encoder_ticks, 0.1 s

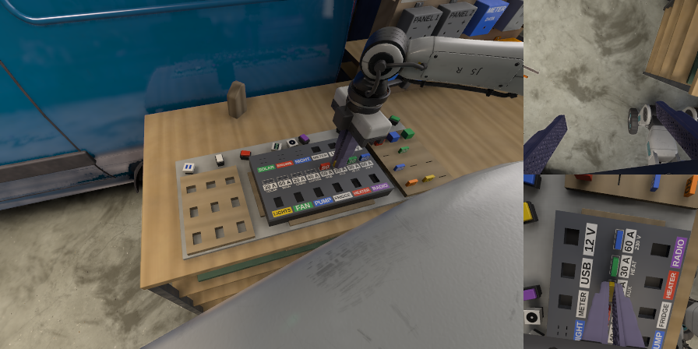R joints 76 80 -84 117 -96 84 -40, 371 -374 63, 0 0 -100, -98 21 0, 6. L joints 122 79 -94 111 -73 114 -133, 350 400 276, 0 0 -100, 20 -98 0, 128. Torso joints 285. Base. Head -28 53. Camera 135 -35 504, 53 -28 -80, -47 -88 0
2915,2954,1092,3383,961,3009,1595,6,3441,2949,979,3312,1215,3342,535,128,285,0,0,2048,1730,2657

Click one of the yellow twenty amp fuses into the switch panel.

2917,2954,1094,3384,962,3011,1594,19,3441,2949,979,3313,1215,3341,535,128,286,0,0,2048,1730,2656
